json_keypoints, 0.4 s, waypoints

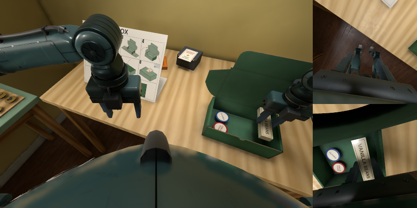R 354 -395 103, 0 1 -100, -39 -92 -1, 34. L 321 90 208, 0 0 -100, -1 -100 0, 69. Base. Head 0 52. Camera 104 0 527, 62 0 -79, 0 -100 0
{"right": {"points": [353.7, -396.5, 223.1, 364.7, -370.3, 103.5, 343.9, -420.1, 102.8]}, "left": {"points": [321.3, 90.4, 327.7, 321.1, 45.6, 207.7, 321.9, 135.1, 207.6]}, "base": [0.0, 0.0, 0.000], "head": [-0.001, 0.908]}

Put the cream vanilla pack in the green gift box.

{"right": {"points": [353.8, -397.8, 152.7, 364.7, -373.7, 33.0, 345.3, -420.1, 32.5]}, "left": {"points": [321.6, 90.5, 327.5, 321.3, 45.7, 207.6, 322.1, 135.2, 207.5]}, "head": [0.000, 0.906]}
